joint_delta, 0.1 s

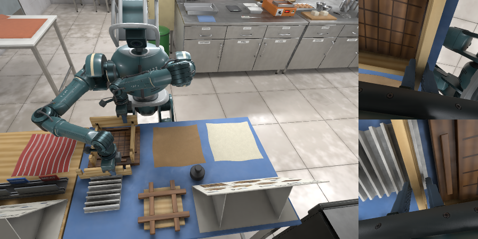R joints 77 36 -79 100 -100 95 -27, 465 -143 58, 0 -1 -100, -100 1 0, 29. L joints 121 -10 -101 114 113 -64 25, 213 -100 115, 0 -1 -100, -100 1 0, 12. Torso joints 322. Base. Camera 940 58 862, -68 12 -72, 13 99 4

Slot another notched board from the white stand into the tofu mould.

R500499500499499499500500 L484488474503472522514488 B500500500
